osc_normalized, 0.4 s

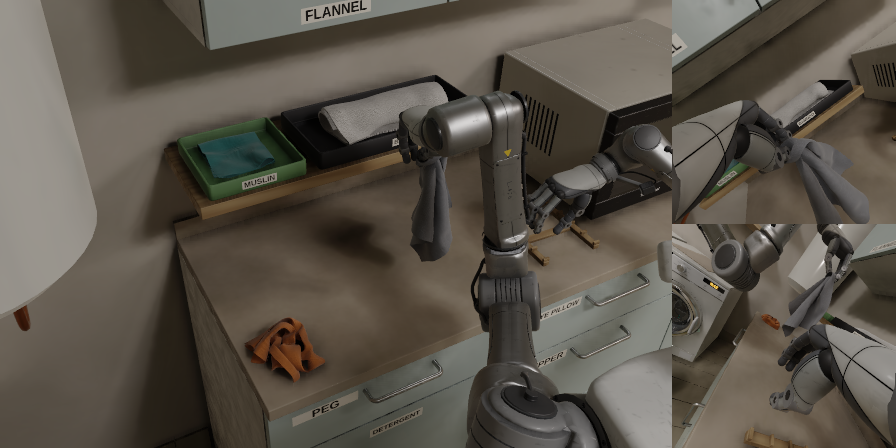R 673 -136 124, -2 37 -93, -6 93 37, 44, tips 14 21 135, 25 81 135, 7 81 136, -12 82 132. L 660 158 346, 33 -5 -94, -94 -8 -33, 0, tips 19 -53 131, 29 -63 136, 6 -59 134, -11 -54 131. Base. Camera -330 543 996, 78 -18 -61, -23 -97 -1

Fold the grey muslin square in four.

[0.000, 0.000, 0.000, 0.000, 0.000, 0.000, 0.15, 0.000, 0.000, 0.000, 0.000, 0.000, 0.000, 0.000, 0.000, 0.000, 0.000, 0.000, 0.000, -0.002, -0.016, 0.002, -0.007, -0.005, -0.012, 1.00, 0.000, 0.000, 0.000, 0.000, 0.000, 0.000, 0.000, 0.000, 0.000, 0.000, 0.000, 0.000, 0.000, 0.000, 0.000]
